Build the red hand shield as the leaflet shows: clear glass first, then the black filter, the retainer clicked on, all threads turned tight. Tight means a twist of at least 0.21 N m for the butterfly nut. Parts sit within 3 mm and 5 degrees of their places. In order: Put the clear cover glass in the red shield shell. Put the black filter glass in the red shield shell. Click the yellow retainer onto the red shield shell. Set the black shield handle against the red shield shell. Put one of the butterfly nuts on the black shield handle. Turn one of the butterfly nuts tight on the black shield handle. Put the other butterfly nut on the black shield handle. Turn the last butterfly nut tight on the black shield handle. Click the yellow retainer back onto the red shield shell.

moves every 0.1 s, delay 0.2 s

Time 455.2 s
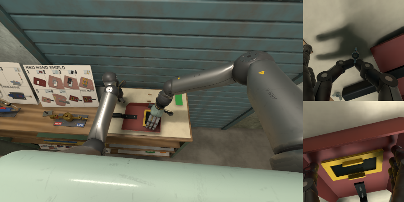C558 R500679333472596498485493401126t500424645i523574646m500574647r477575647e575560315 L445674360501600504578502437000t500511645i523420645m500496646r477415643e440629269 E504557

L505497480500527499500
Ri500499500 L505498480500527499500
L506498480501527498500
L506497480501527498500
L506497480501527498500
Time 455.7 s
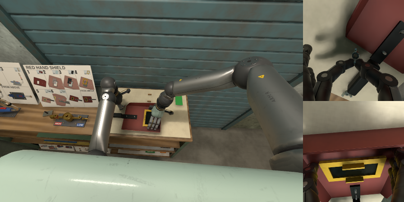C558 R500681333470595498494496400126t500424645i523575646m500574647r477575647e576563314 L448673349505600503536501407000t500511645i523420645m500496646r477415643e444632259 E504557

Ri500498501 L505498479502527498500
L505499479502527498500
L505501481501522499500
L504505483501512500500
L503506487500504500500
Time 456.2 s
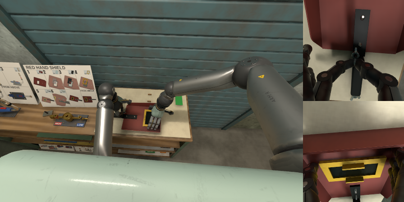C558 R500681333470595498494496400126t500424645i523575646m500574647r477575647e576563315 L451672339510599502486504401000t500511645i523420645m500496646r477415643e452633249 E504557

Rt500501500
Ri500497501 L500501498
L500500499500500500500
hold
Ri500497502 L501499502
